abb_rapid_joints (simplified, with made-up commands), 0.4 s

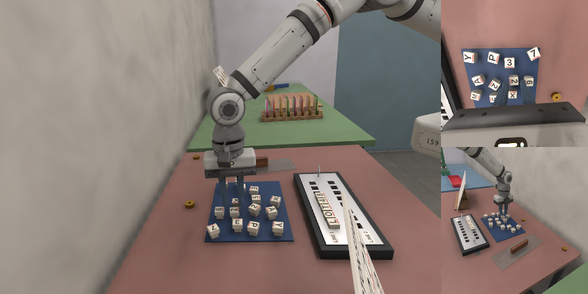R joints 8 59 69 0 51 102, 730 -95 58, 0 0 -100, 94 -34 0, 25. Torso joints 540. Base. Camera 894 394 397, -27 -89 -37, -94 32 -9
MoveAbsJ [8.1,59.2,69.3,-0.1,51.4,101.7], v10, fine, tool0;
g_MoveTo 25.3;
Set_torso [540.2];
Set_base [0.0,0.0,0.0];

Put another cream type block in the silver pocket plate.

MoveAbsJ [8.0,60.8,69.5,-0.1,49.6,101.8], v50, fine, tool0;
Set_base [-0.2,0.0,0.0];
